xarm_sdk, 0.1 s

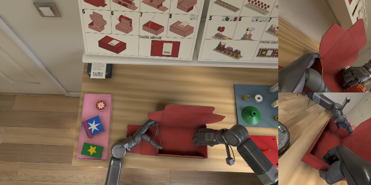R 551 -75 37, 1 -13 -99, -4 99 -13, 16, tips 16 32 123, 21 62 124, 4 64 124, -12 64 122, -27 65 109. L 564 130 61, 4 -99 -10, -100 -4 -2, 96, tips 30 21 118, 21 -114 119, 4 -113 121, -12 -108 121, -28 -106 101. Base. Camera 369 202 1163, 33 6 -94, 16 -99 -1
right.set_servo_cartesian([551.1, -74.5, 36.9, -172.5, 0.0, -177.7])
right.set_gripper_position(141)
right.move_thumb(15.9, 32.3, 122.7)
right.move_index(21.2, 62.2, 123.8)
right.move_middle(4.0, 64.3, 123.8)
right.move_ring(-12.3, 64.3, 121.9)
right.move_little(-27.2, 65.2, 109.2)
left.set_servo_cartesian([563.8, 130.4, 61.4, -167.1, -84.3, -100.8])
left.set_gripper_position(850)
left.move_thumb(30.2, 21.1, 117.7)
left.move_index(20.7, -114.4, 119.1)
left.move_middle(3.9, -113.4, 121.2)
left.move_ring(-12.2, -108.4, 120.6)
left.move_little(-28.3, -105.9, 101.3)
base.move(0.0, 0.0, 0.0)

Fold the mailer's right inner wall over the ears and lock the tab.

right.set_servo_cartesian([551.8, -76.8, 31.5, -174.7, -0.3, -177.7])
right.set_gripper_position(1)
right.move_thumb(17.8, 58.3, 112.6)
right.move_index(20.1, 50.7, 120.8)
right.move_middle(4.0, 57.3, 121.8)
right.move_ring(-12.6, 59.6, 119.9)
right.move_little(-27.2, 63.6, 109.3)
left.set_servo_cartesian([563.1, 129.0, 56.3, -159.3, -83.7, -108.7])
left.move_thumb(15.0, 21.6, 117.3)
left.move_index(21.3, -113.3, 119.6)
left.move_middle(3.8, -113.3, 121.3)
left.move_ring(-12.3, -108.5, 120.6)
left.move_little(-28.3, -105.9, 101.5)
base.move(0.0, 0.1, 0.0)
